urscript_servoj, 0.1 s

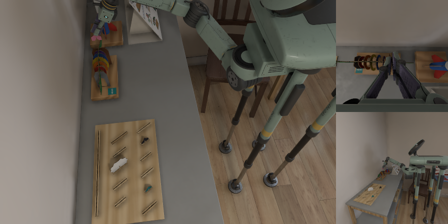R joints 71 97 -65 74 -91 84 3, 827 -333 233, 54 2 -84, 3 -100 -1, 2. Torso joints 603. Base. Camera 596 688 1065, -4 -55 -84, -99 11 -2
servoj([1.2435, 1.6958, -1.1306, 1.2862, -1.5841, 1.4587, 0.0451])
rq_move(250)
set_torso([0.603])
set_base([0.000, 0.000, 0.0000])

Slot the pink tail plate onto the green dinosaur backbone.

servoj([1.2494, 1.6869, -1.1388, 1.2687, -1.5948, 1.4457, 0.0211])
rq_move(255)
set_base([0.000, 0.000, 0.0001])
